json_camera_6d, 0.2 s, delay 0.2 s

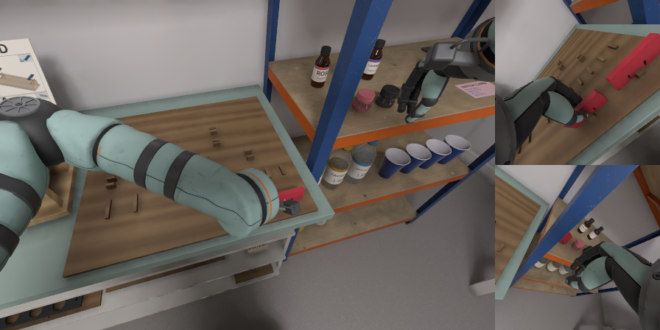R 262 -87 361, 0 65 76, 17 -75 64, 13, tips 13 26 104, 18 52 105, 3 52 105. L -18 88 488, 0 65 76, 27 73 -63, 6, tips 13 -28 104, 18 -47 105, 4 -47 105. Base. Head 0 40. Camera 470, 0 -65 -76
{"right": {"position": [0.262, -0.087, 0.361], "rotation": [-0.985, -0.134, 0.111, 0.174, -0.748, 0.640], "gripper": 0.013, "thumb": [0.013, 0.026, 0.104], "index": [0.018, 0.052, 0.105], "middle": [0.003, 0.052, 0.105]}, "left": {"position": [-0.018, 0.088, 0.488], "rotation": [0.963, -0.204, 0.173, 0.268, 0.732, -0.627], "gripper": 0.006, "thumb": [0.013, -0.028, 0.104], "index": [0.018, -0.047, 0.105], "middle": [0.004, -0.047, 0.105]}, "base": [0.000, 0.000, 0.000], "head": [0.000, 0.699]}

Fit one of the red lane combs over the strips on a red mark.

{"right": {"position": [0.262, -0.087, 0.361], "rotation": [-0.985, -0.134, 0.112, 0.174, -0.749, 0.640], "gripper": 0.014, "thumb": [0.013, 0.026, 0.104], "index": [0.018, 0.052, 0.105], "middle": [0.003, 0.052, 0.106]}, "left": {"position": [-0.018, 0.077, 0.474], "rotation": [0.964, -0.204, 0.173, 0.268, 0.732, -0.627], "gripper": 0.000, "thumb": [0.014, -0.038, 0.101], "index": [0.018, -0.041, 0.103], "middle": [0.004, -0.044, 0.104]}, "base": [0.000, 0.000, 0.000], "head": [-0.001, 0.699]}
